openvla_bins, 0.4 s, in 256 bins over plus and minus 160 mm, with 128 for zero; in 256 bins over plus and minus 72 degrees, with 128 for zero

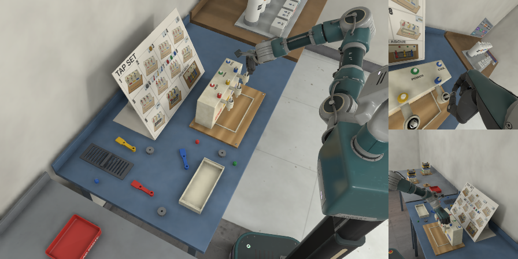R 241 -264 1517, -7 59 80, -5 -80 59, 2, tips 17 34 106, 19 57 108, 6 44 66, -10 42 59, -22 41 53. Base. Camera 2042, 7 -59 -80

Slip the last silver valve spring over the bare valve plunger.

126 131 132 128 128 128 0 128 128 128 128 128 128 128 128 128 128 128 128 128 128 128 128 128 128
